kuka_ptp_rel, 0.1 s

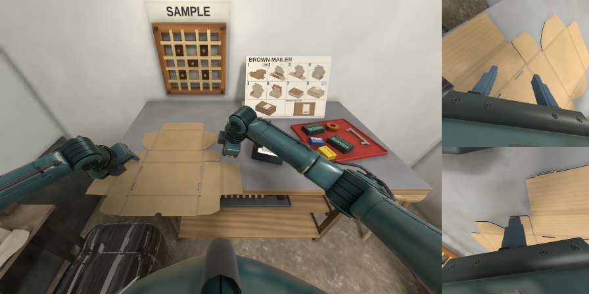R joints 58 12 -58 76 45 -79 142, 588 -17 899, 36 21 -91, -93 7 -35, 0. L joints 39 64 -51 113 41 -67 89, 511 323 908, 58 5 -81, 55 -76 34, 66. Torso joints 415. Base. Head 0 42. Camera 113 0 1350, 74 0 -67, 0 -100 0

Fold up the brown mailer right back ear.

R: PTP_REL {A1 -0.36, A2 0.30, A3 1.79, A4 -0.90, A5 2.74, A6 0.69, A7 -1.81}
L: PTP_REL {A1 -0.56, A2 0.85, A3 -1.37, A4 3.35, A5 -2.87, A6 0.23, A7 -3.23}
L: GRIP(87.6)
